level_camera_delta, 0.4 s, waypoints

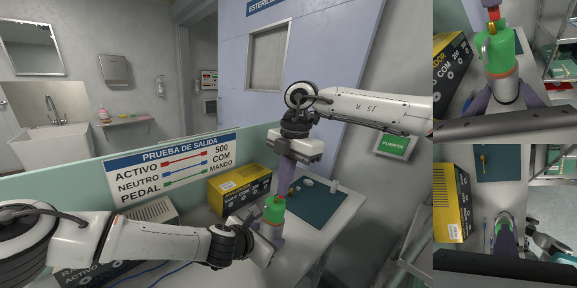R 189 289 368, 0 100 1, 44 1 -90, 0. L 170 454 359, 63 56 54, 65 0 -76, 67. Base. Camera 1369, 0 37 93, 100 0 0

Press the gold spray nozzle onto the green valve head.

R499521501499500500500 L500500500500500500492 B500500500
